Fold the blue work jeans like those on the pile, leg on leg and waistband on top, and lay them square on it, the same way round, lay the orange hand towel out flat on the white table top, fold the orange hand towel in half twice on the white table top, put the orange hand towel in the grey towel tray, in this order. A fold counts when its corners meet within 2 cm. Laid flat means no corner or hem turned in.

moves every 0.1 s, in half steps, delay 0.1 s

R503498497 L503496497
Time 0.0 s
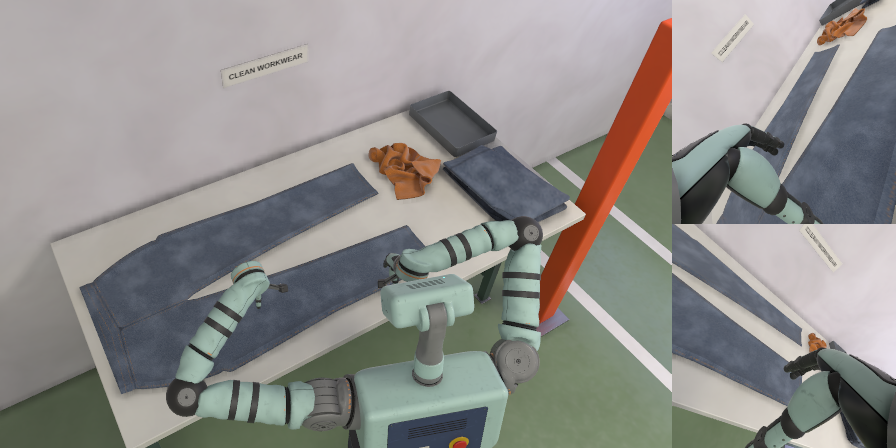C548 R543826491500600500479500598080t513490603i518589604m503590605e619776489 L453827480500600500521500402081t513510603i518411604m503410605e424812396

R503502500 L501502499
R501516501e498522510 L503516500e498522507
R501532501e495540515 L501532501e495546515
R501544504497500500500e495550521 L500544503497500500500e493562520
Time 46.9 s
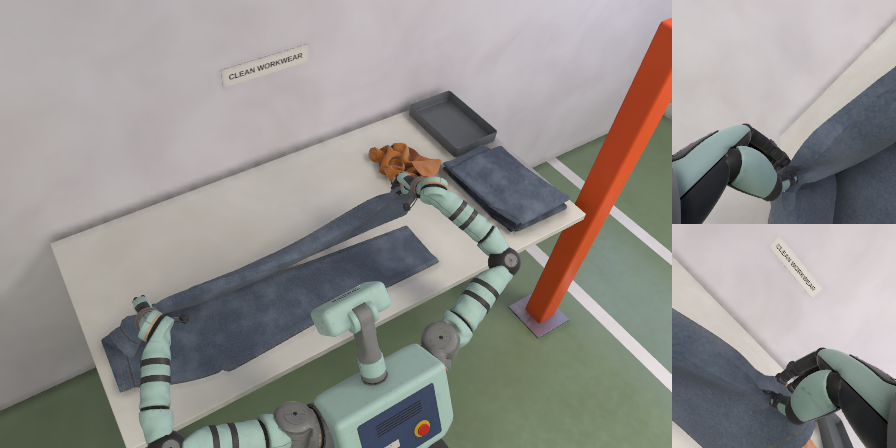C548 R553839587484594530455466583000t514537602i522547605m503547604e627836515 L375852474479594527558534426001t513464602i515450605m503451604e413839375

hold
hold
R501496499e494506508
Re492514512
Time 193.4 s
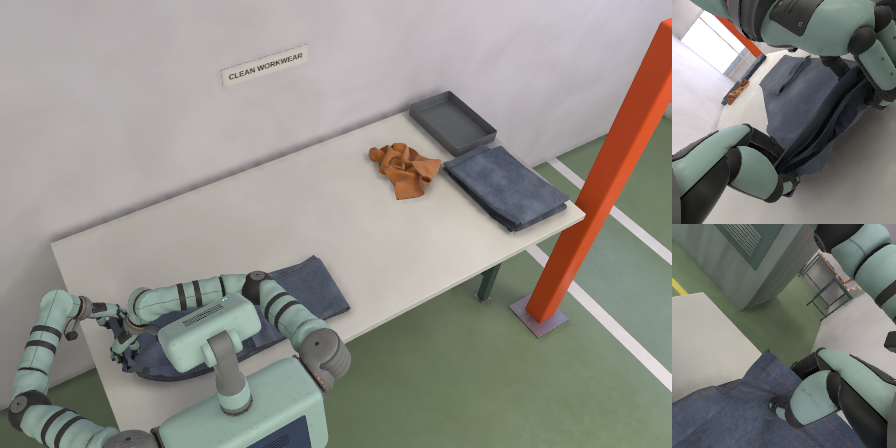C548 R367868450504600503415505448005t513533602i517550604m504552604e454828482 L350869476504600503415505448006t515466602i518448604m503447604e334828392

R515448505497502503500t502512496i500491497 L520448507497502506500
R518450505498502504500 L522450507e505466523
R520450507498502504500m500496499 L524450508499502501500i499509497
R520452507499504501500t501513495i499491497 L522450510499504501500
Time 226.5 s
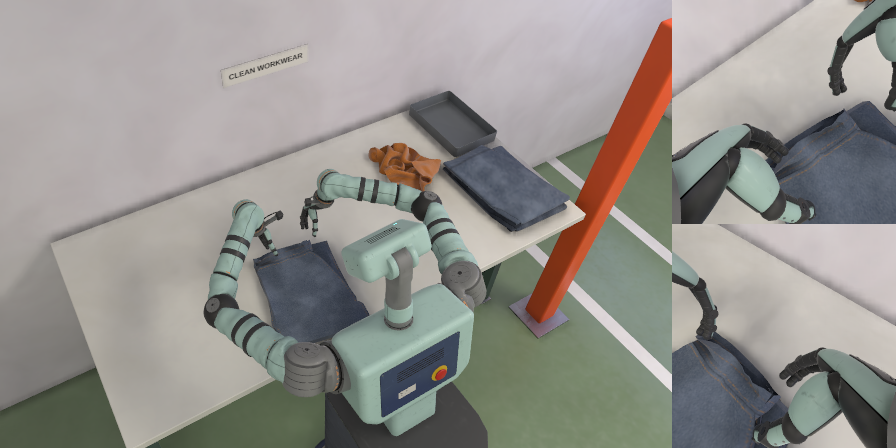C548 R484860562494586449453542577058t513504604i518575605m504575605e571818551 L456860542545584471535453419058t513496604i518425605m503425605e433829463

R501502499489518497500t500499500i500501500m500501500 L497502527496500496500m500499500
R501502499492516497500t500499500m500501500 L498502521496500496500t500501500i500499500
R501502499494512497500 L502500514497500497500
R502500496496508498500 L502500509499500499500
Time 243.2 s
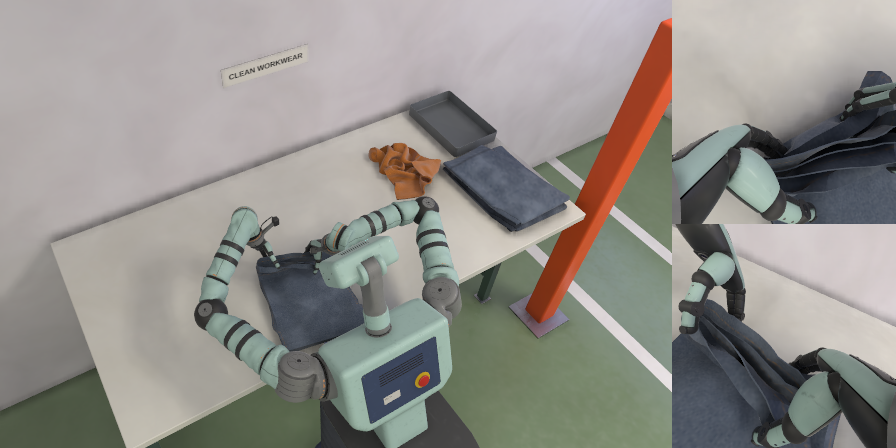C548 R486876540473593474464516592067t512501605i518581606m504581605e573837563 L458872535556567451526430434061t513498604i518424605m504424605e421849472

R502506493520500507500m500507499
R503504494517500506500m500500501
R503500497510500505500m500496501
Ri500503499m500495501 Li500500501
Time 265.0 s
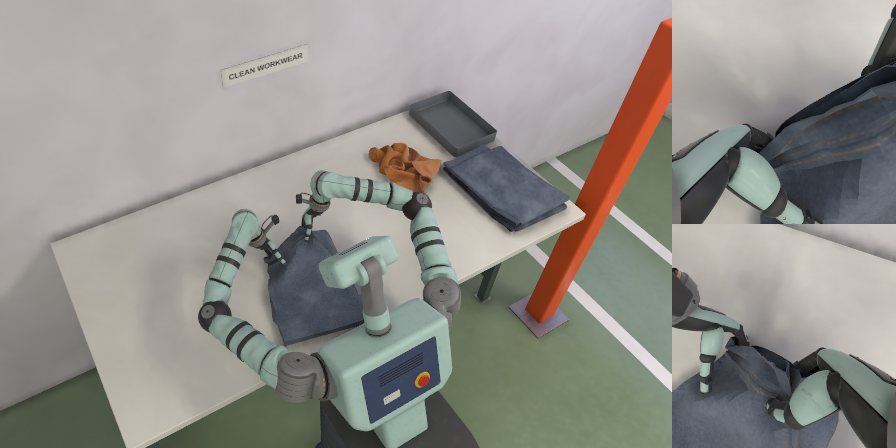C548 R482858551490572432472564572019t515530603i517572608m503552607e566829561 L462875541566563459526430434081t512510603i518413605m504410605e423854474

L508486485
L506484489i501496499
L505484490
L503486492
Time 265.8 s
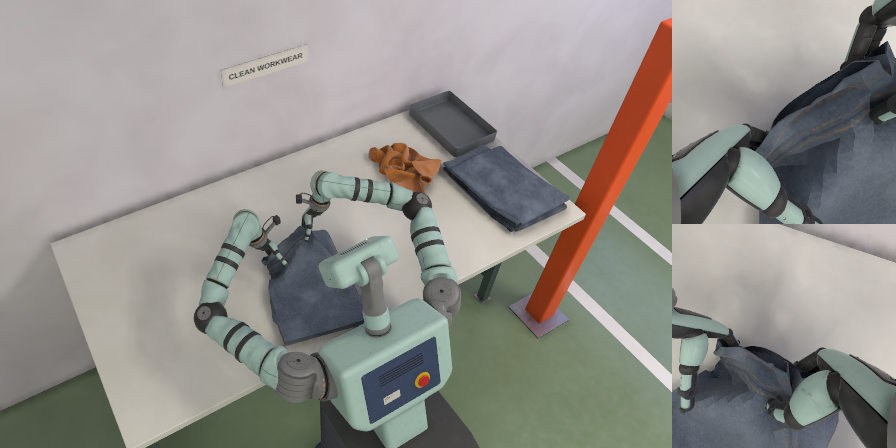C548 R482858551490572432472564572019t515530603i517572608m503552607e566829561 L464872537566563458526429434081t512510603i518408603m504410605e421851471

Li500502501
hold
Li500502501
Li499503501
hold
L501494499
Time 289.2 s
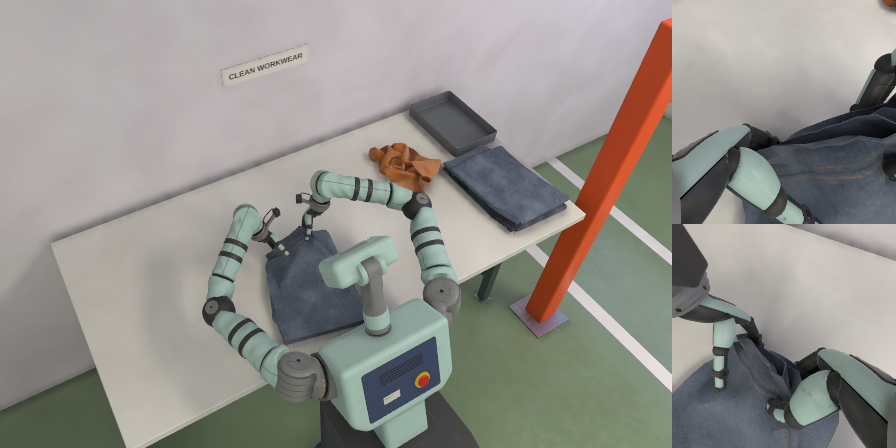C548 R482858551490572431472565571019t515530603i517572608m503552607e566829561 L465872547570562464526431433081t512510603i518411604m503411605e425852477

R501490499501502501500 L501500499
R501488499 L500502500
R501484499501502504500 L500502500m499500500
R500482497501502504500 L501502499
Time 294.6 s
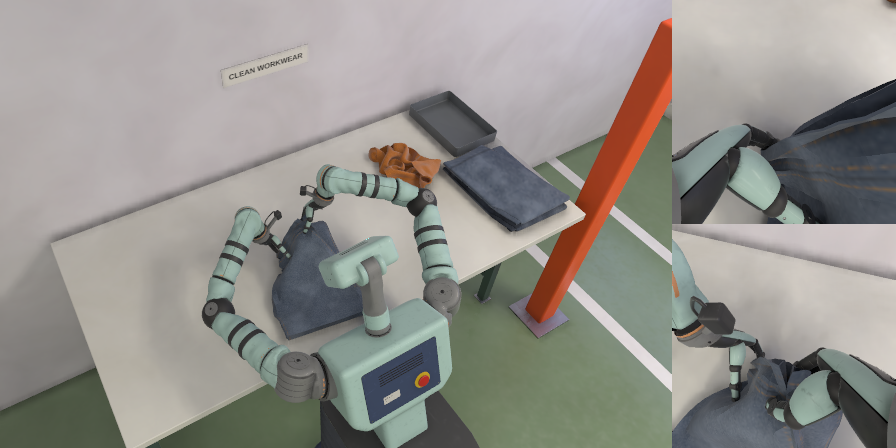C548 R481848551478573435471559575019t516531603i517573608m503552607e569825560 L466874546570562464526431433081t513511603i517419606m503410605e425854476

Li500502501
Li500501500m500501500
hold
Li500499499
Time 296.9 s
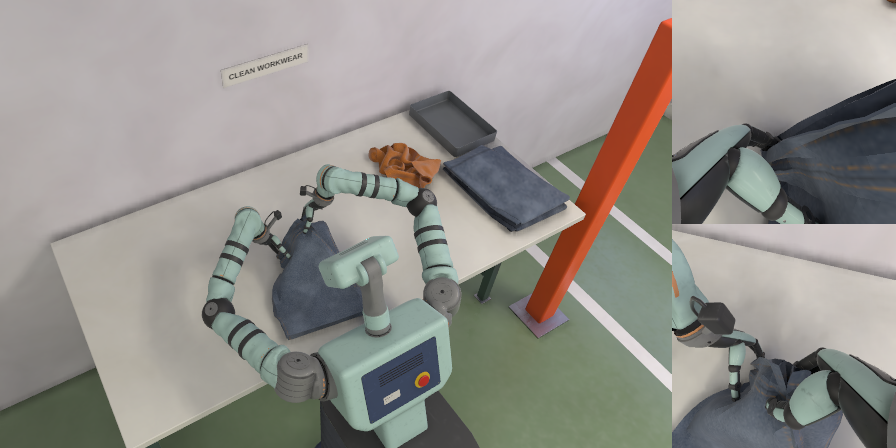C548 R481848551478573435471559575019t516531603i517573608m503552607e569825560 L466874546570562464526431433081t513510603i517410604m503410606e425854476

hold
Li501499500
hold
Lt500501500
hold
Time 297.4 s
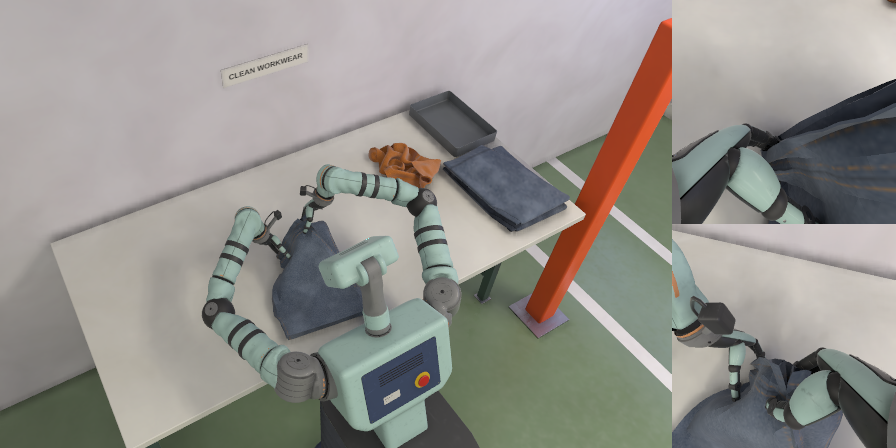C548 R481848551478573435471559576019t516531603i517573608m503552607e569825560 L466874546570562464526431433081t513510603i518410604m503411606e425854476

Lm500500499
L502496496500502497500
L503496497502504496500t500499500
L501496499502506496500
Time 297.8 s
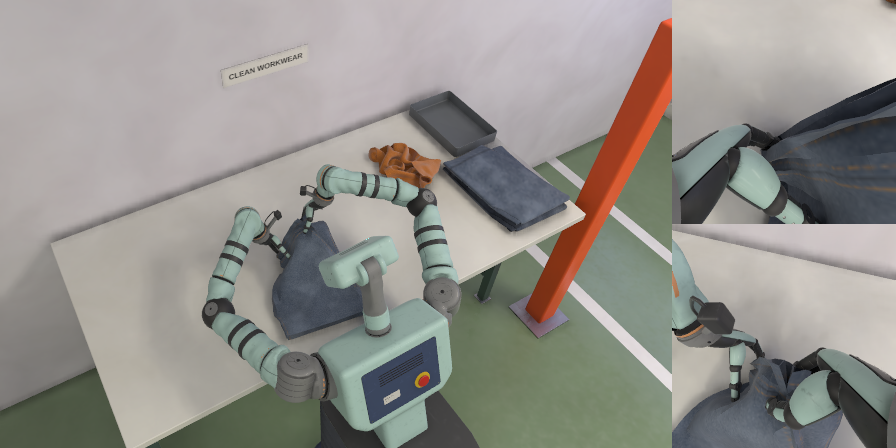C548 R481848551478573435471559576019t516531603i517572608m503552607e569825560 L466874546570561464525431432081t513511603i518411604m503411605e425854476

L503496497503508494500
L504494499503510492500i500501500m500500501
L504494499503512492500
L503492497503514492500
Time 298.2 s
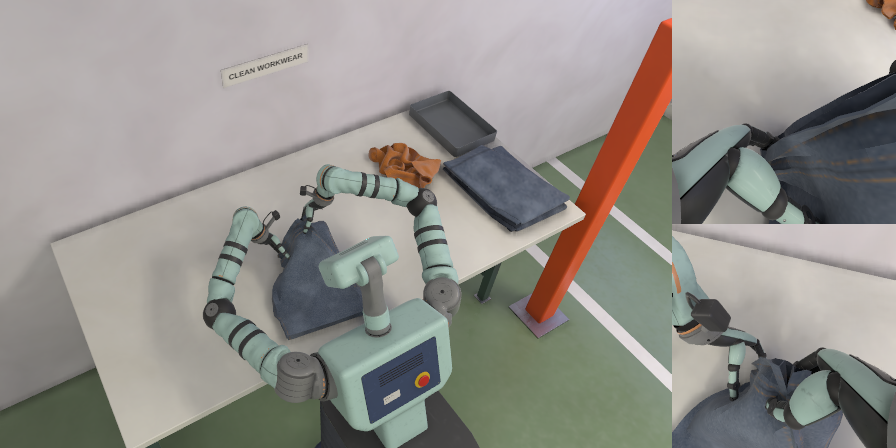C548 R481848551478573435471559576019t516531603i517572608m503552607e569825560 L466874546571558460518431430081t513510603i518411604m503410605e426855477

L503492497505514490500i500499500
R501494499 L506490497505514490500
L506490497503512492500
L507488493505512493500
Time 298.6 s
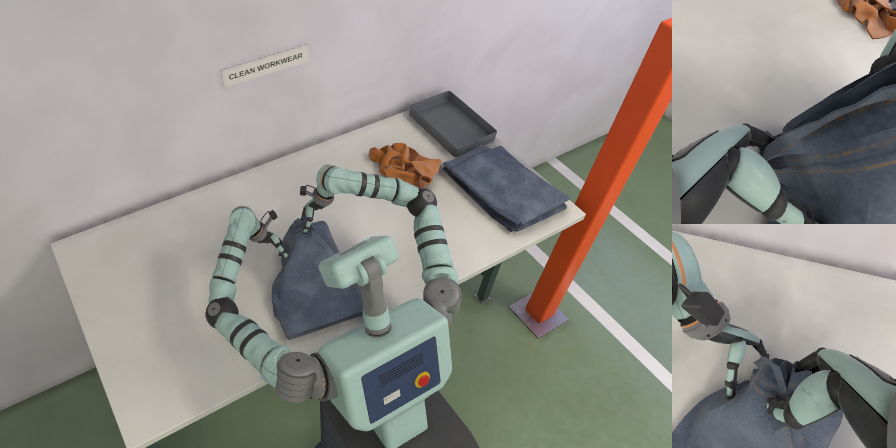C548 R481848551478573435471559576019t516531603i517572608m503552607e569825560 L467873546571555455507432427081t513510603i518410604m503410605e427856478

L509486489505512493500i500501501
L512482486503512494500
L512480486504510496500i500502501
L510480488503508497500
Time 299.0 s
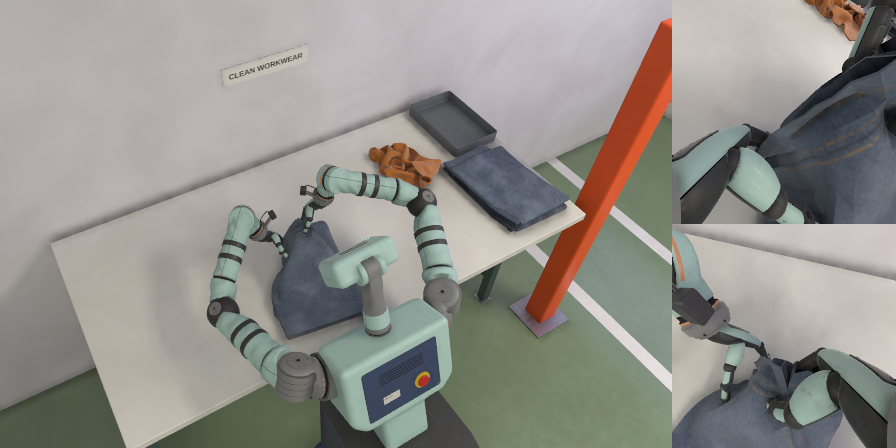C548 R481848551478573435471559576019t516531603i517572608m503552607e569825560 L468870545569552450495434425081t513510603i518410604m503410605e428856479

L506480489
L505478490499500501500
L505476493498496504500
L503478494498496504500i501501500
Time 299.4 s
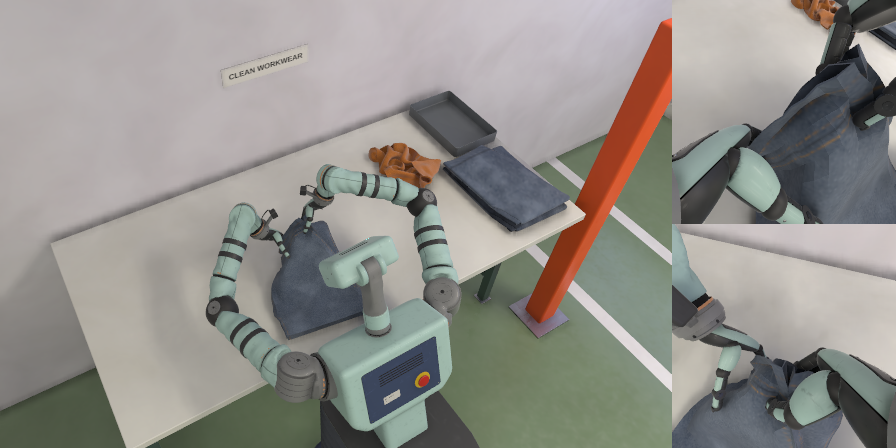C548 R481848551478573435471559575019t516531603i517572608m503552607e569825560 L470866543567552448492435424081t513510603i517411604m503410605e427854479

L502480496500496503500
L502484496
L502488496499498501500
hold
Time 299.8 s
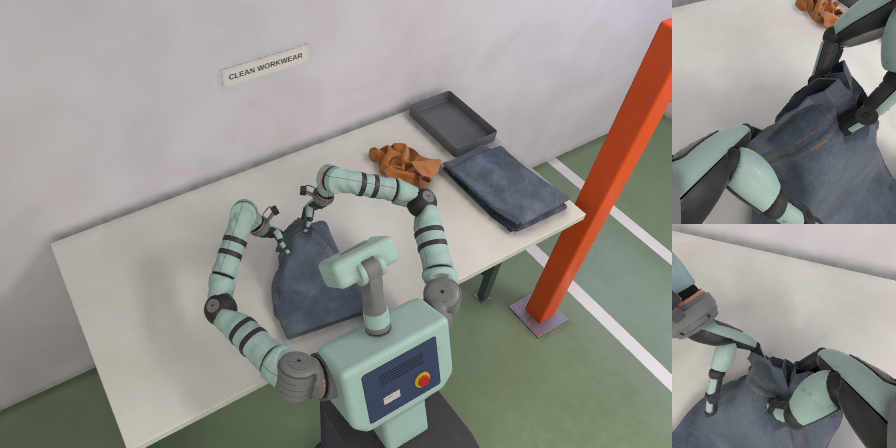C548 R481848551478573435471559576019t515531603i517572608m503552607e569825560 L470863542567554449496435424081t513510603i518412604m503410605e427851478

hold
L501496499i501500500
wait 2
Li500502500
Li500503501
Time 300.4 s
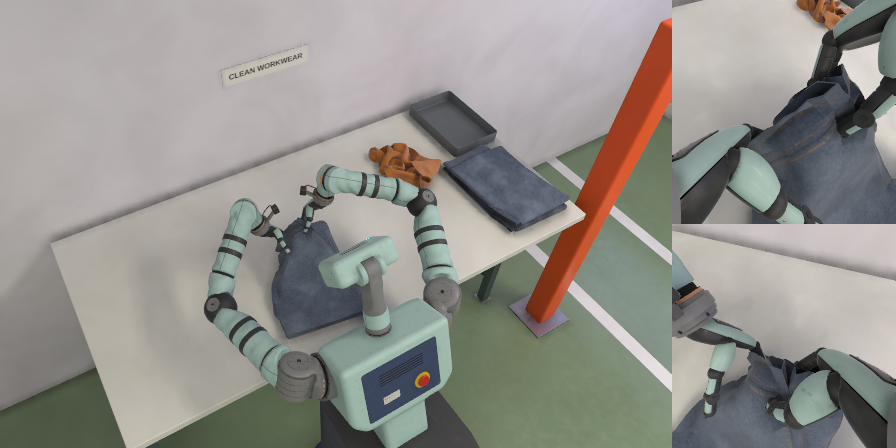C548 R481848551478573435471559576019t515531603i517572608m503552607e569825560 L470862542567554449496434425081t513510603i518412604m503410605e427850478

Li500504501
Li500504501
Li500505501
Li500505501
Li500506502
hold
Li500505501
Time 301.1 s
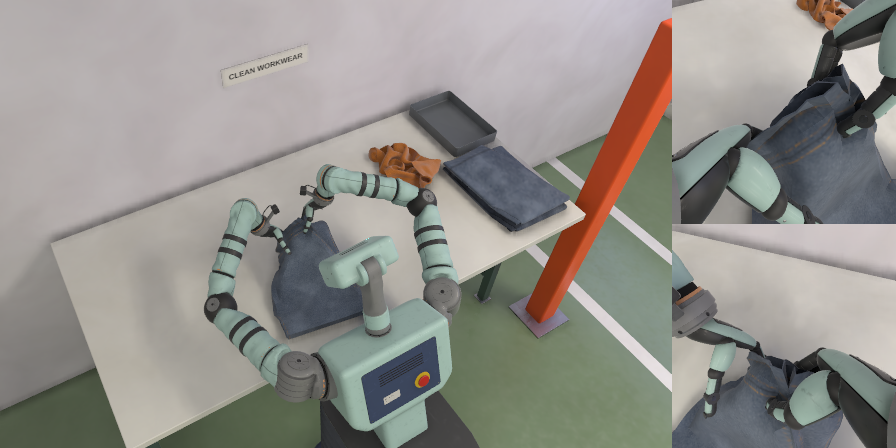C548 R481848551478573435471559576019t515531603i517572608m503552607e569825560 L470862542567554449496434425081t513510603i518418606m503410605e427851478

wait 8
Li500501501
hold
Li499500500
Li500500499
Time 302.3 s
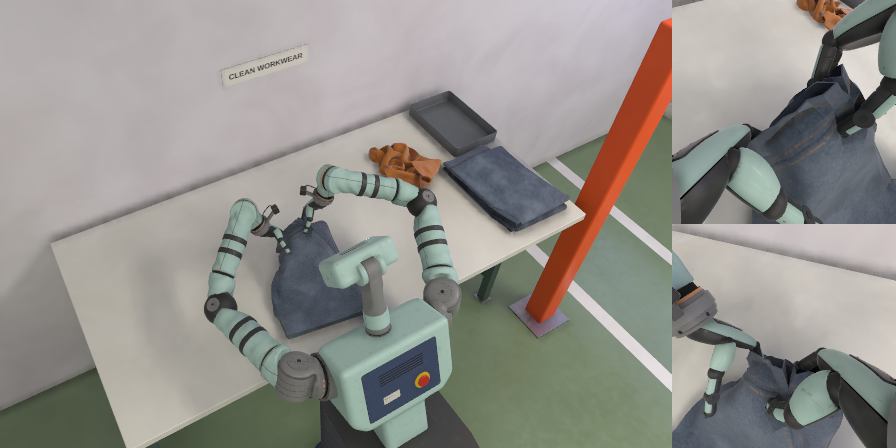C548 R481848551478573435471559576019t515531603i517572608m503552607e569825560 L470862542567554449496434425081t513510603i517421607m503410605e427851478

Li500498499
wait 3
Li500501500
hold
hold
Li501501500
hold
Li501501501
Li500502501
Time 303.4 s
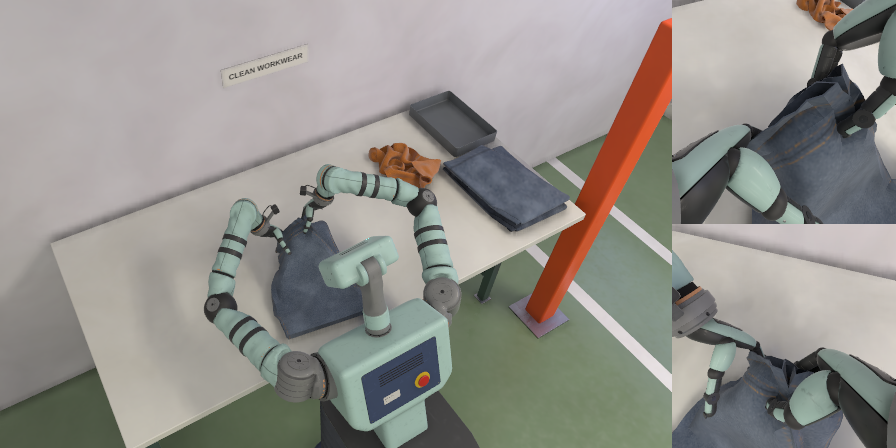C548 R481848551478573435471559576019t515531603i517572608m503552607e569825560 L470862542567554449496434425081t513510603i518420606m503410605e427851478

hold
hold
Li500501500
hold
hold
Li500499500
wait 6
Li500500499
L499494496501498501500
L496488496501494504500i500499500
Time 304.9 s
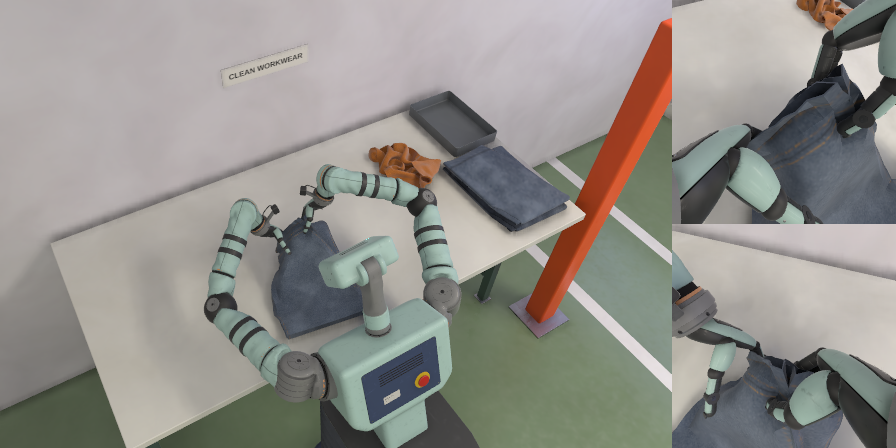C548 R481848551478573435471559576019t516531603i517572608m503552607e569825560 L470862542568554450497434425081t513510603i517420606m503410605e427851478

L493484495501492507500
L492482494501490507500i501501501
L492480494501490507500
L492480494501490507500i501502500e499492499
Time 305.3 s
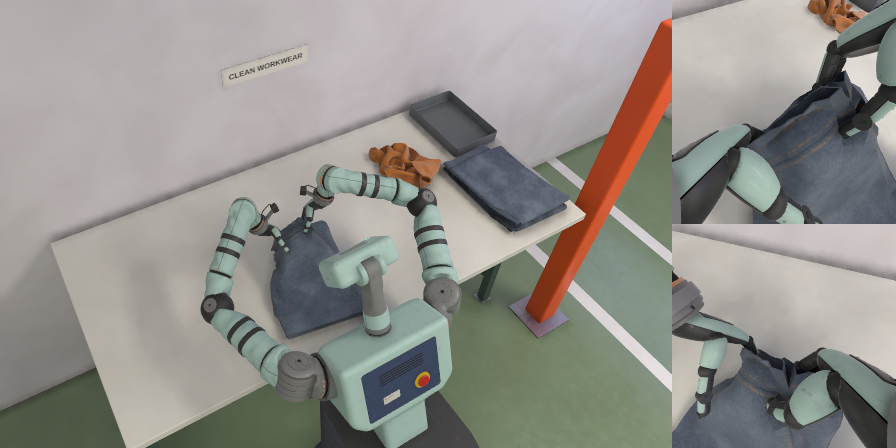C548 R481848551478573435471559576019t515531603i517572608m503552607e569825560 L468859542568557455505435425081t513510603i518418606m503410605e425848477

L493482495501490507500i500502500
L495482494498490507500i500501500
L495484494500490506500
L499490496
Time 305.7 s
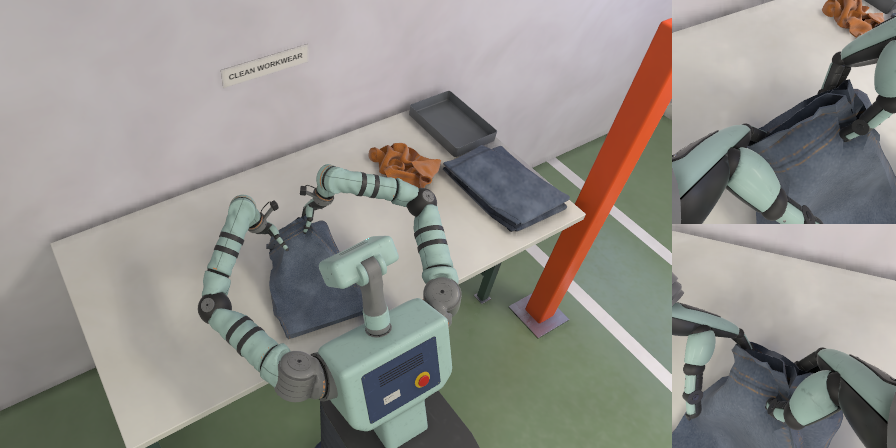C548 R481848551478573435471559576019t515531603i517572608m503552607e569825560 L466856541568561460515435426081t513510603i518419606m503410605e424845475

hold
L501496499i499501500
hold
hold
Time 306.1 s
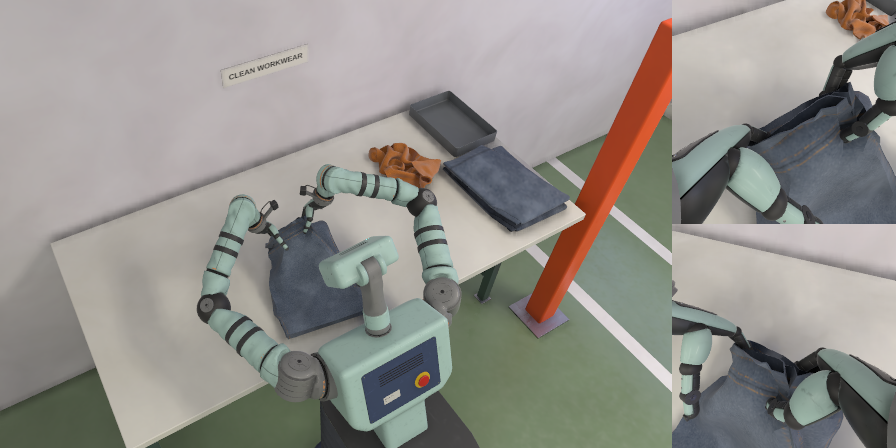C548 R481848551478573435471559576019t515531603i517572608m503552607e569825560 L466856542568562461516435425081t513510603i517420606m503410605e423845475

Li500501500
Li500502501
hold
Li500501500
hold
Lt500499501m500501500
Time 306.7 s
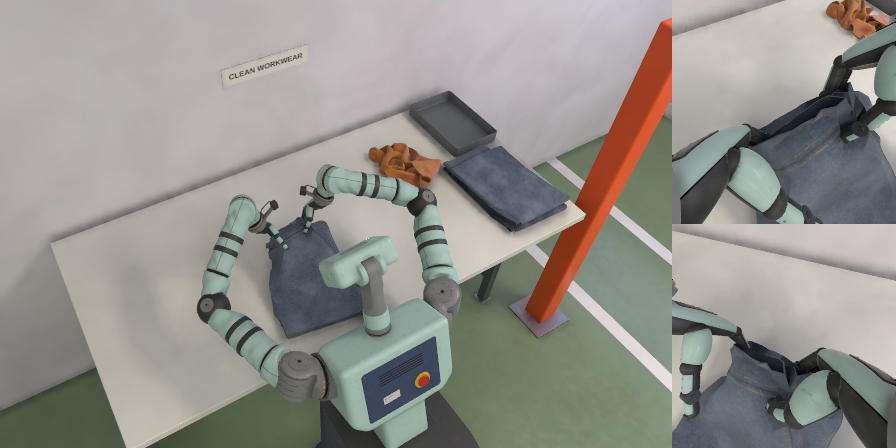C548 R481848551478573435471559576019t515531603i517572608m503552607e569825560 L466856541568562461516435425081t513510603i517421606m503410605e423845475

Lt500490502i501503500m500505500
L500494497i501502500
L500494497500498503500m500504500
L502494496t500496500i500501499m500504500
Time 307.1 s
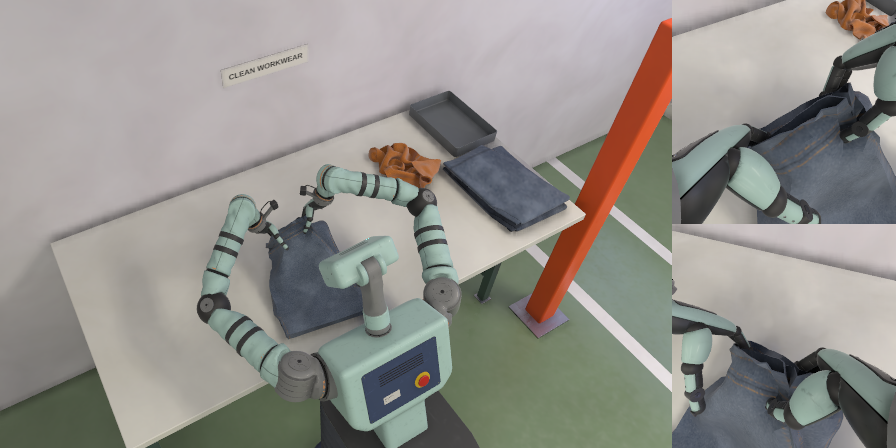C548 R481848551478573435471559576019t515531603i517572608m503552607e569825560 L466855541568562461516435426071t513502605i518422606m503414605e423844475

L503492497t500497500m500504500
L501492499501500501500i500502500m500505500
Lt500497500i500505500m500505500
L500494497501498501500m500505500
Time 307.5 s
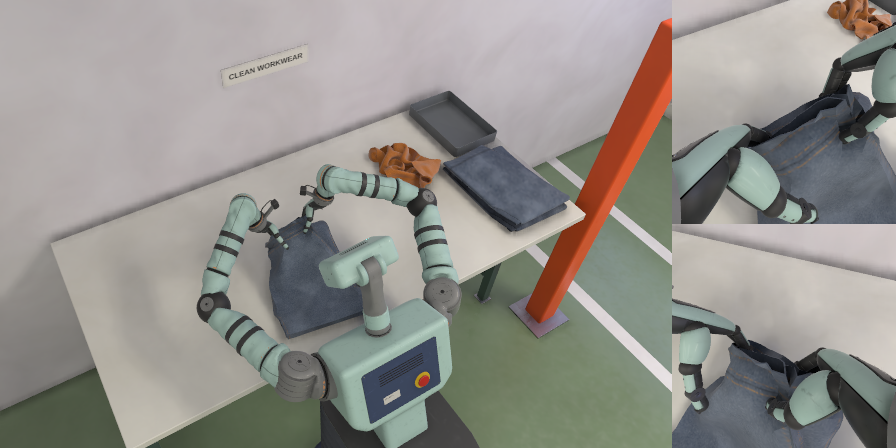C548 R481848551478573435471559576019t515531603i517572608m503552607e569825560 L466855542568563462518436425065t513499605i518424606m503419605e423843475

Lt500497500m500505500
L502494496t500497500i500504500m500505500
L502492496i500505500m500505500
L501492499501498501500t500497500m500505500
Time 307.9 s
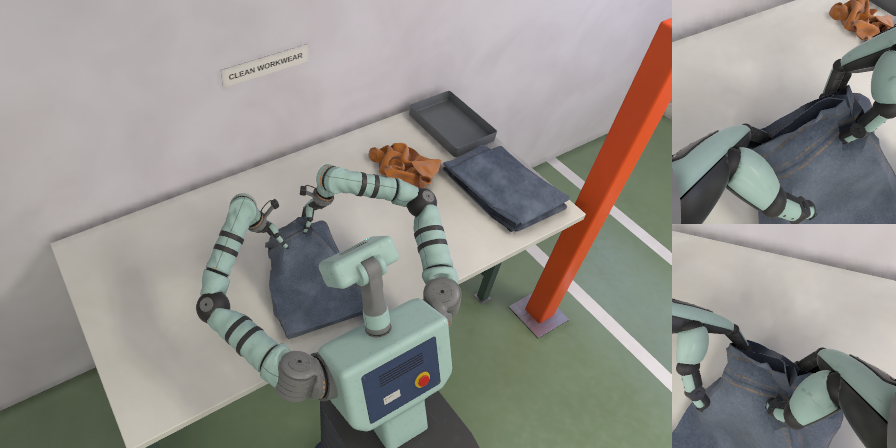C548 R481848551478573435471559576019t515531603i517572608m503552607e569825560 L466854541568563463519436425056t513495605i518429605m503425605e423843474

L501494499i500505500m500505500
L502494496t500497500i500505500m500505500
L502494496501500501500t500497500i500505500m500505500
Li500505500m500505500
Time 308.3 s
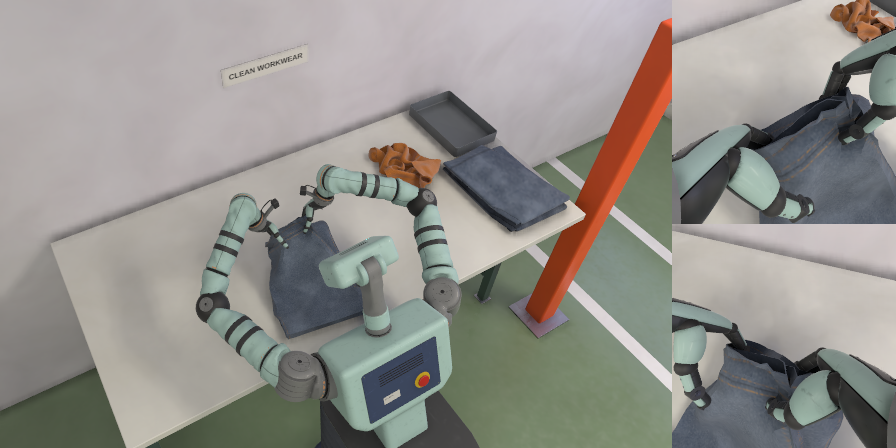C548 R481848551478573435471559576019t515531603i517572608m503552607e569825560 L465853541568564464520437425048t513493605i518434605m503430606e423843474

L501494499t500497500i500505500m500505500
L500492497500498503500t500497500i500506500m500506500
L502492496t500496500i500506500m500506500
Lt500496500i500506500m500506500
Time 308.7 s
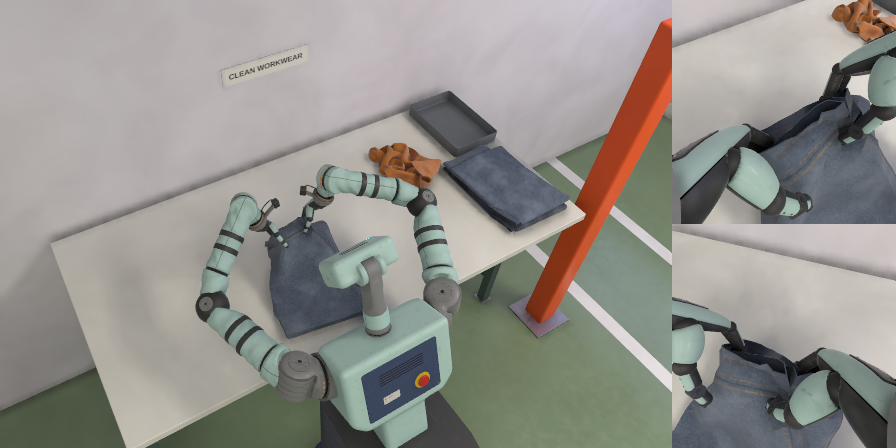C548 R481848551478573435471559576019t515531603i517572608m503552607e569825560 L465853541567565464521437425039t513489605i518440606m504436606e423842474

Lt500496500i500506500m500506500
L501496499t500495500i500506500m500506500
Lt500494500i500507500m500506500
Lt500494499i500507499m500506499
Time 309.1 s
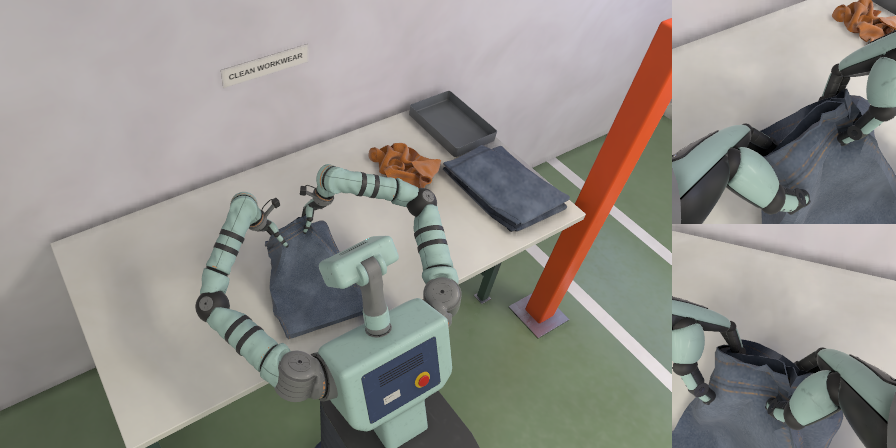C548 R481848551478573435471559576019t515531603i517572608m503552607e569825560 L465853541567565464521437425027t513485605i518447606m504443606e423841474

Lt500494499i500507499m500506499
Lt500494500i500507500m500506500
Li500505500m500505500
Lt500495500i500507499m500505500
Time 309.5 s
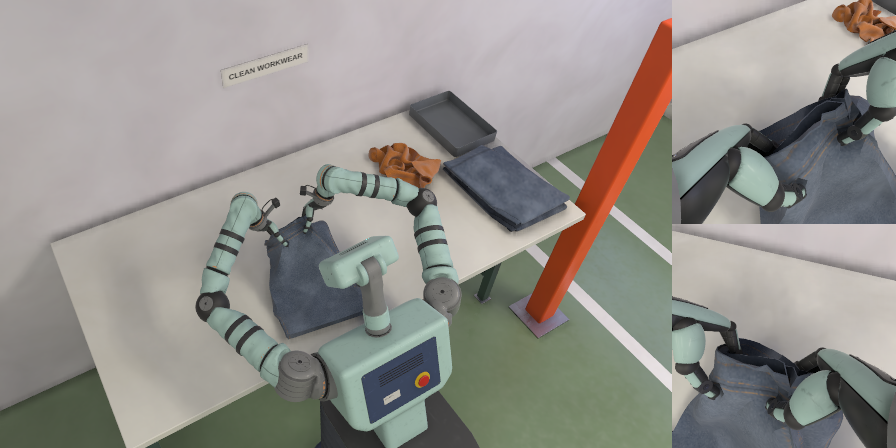C548 R481848551478573435471559576019t515531603i517572608m503552607e569825560 L465853541567565464521437425015t513479605i518453606m504449606e423841474

Lt500493500i500508498m500506500
Lt500493500m500506500
Lm500507499
Lt500497499i499502499m500507499
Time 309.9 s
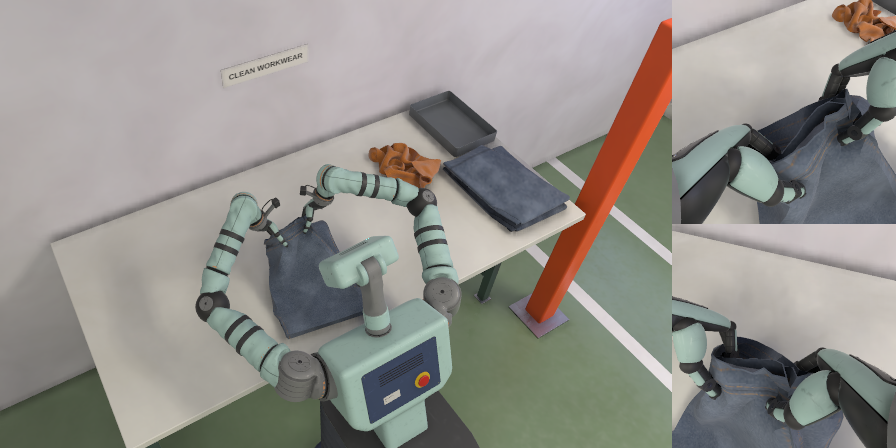C548 R481848551478573435471559576019t515531603i517572608m503552607e569825560 L465853541567565464521437425009t513477606i518457606m503454607e423841474

Lt500494499i499503499
Lt501485496i499508497m500504497
Lt501478494i499512495m501505496
Lt502475491i498515493m501507495
Lt502476492
hold
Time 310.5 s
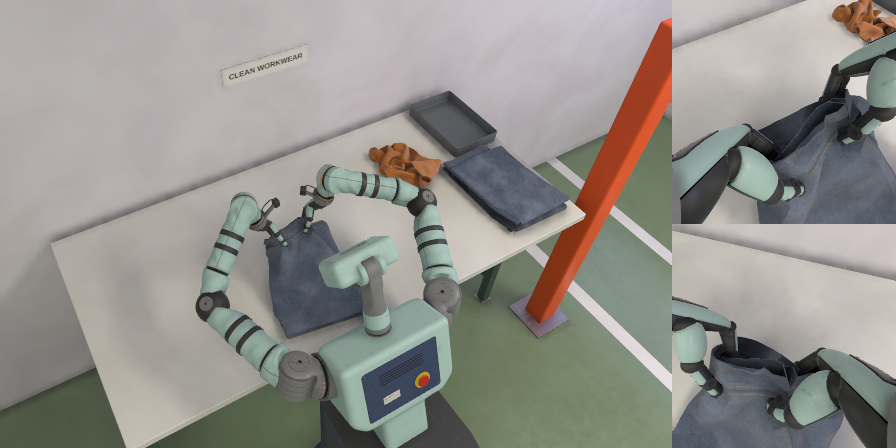C548 R481848551478573435471559576019t515531603i517572608m503552607e569825560 L465853541567565464521437425006t513475605i519457606m504456606e423841474

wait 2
Lt501479493i498512495m500506496
Lt500489496i499502498m500498498
Lt500499499i499489501m499491499
Lt499502499i499489499m500491499
Li498489499m500492500
Lt500503500i498493498m500495500
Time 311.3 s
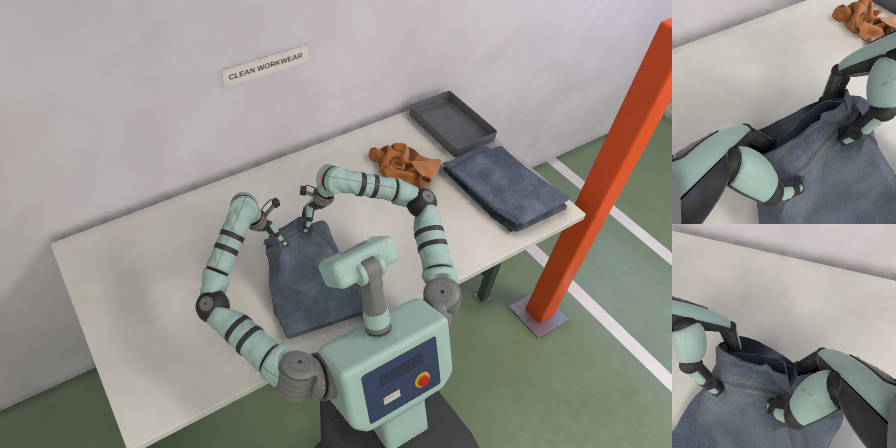C548 R481848551478573435471559576019t515531603i517572608m503552607e569825560 L465853541567565464521437425014t513474604i519449606m503448605e423841474

Lt500501500i498496499m500497500
Li500501500
Lt500498500i500499501
Lt501493499i500502500m500503499
Lt501488497i500505499m500505499
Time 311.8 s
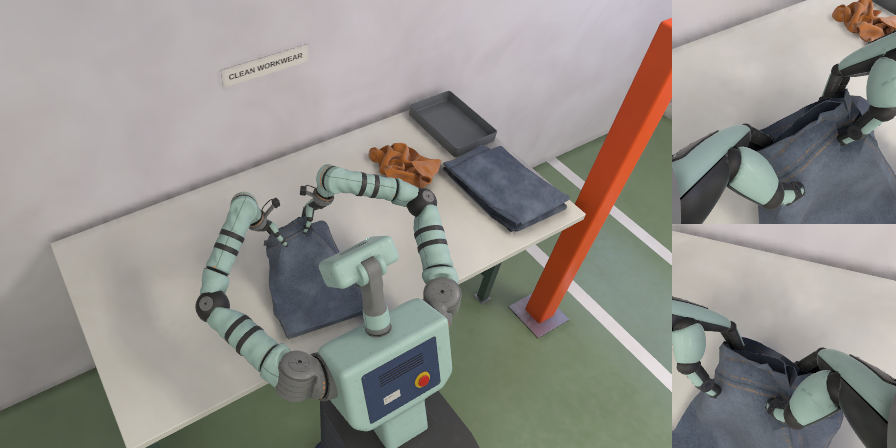C548 R481848551478573435471559576019t515531603i517572608m503552607e569825560 L465853541567565464521437425022t513477604i517443605m504442605e423841474

Lt501488496i500507498m500505498
Lt500493498i500504499m500504499
Lt500499500i500501500m500502500
Lt500501501i500499501m500501501
Lt500502501i500499501
hold
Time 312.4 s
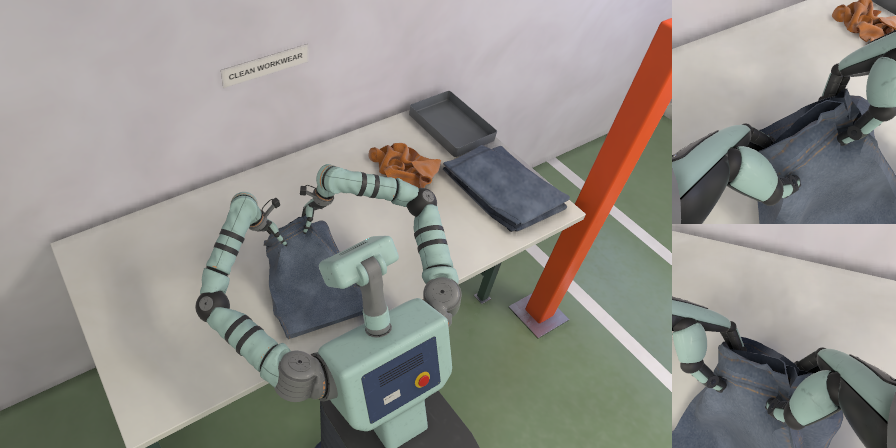C548 R481848551478573435471559576019t515531603i517572608m503552607e569825560 L465853541567565464521437425013t513470604i517445605m504445605e423841474

hold
L499494499
L496490501
L494488503t500501501
L491486505
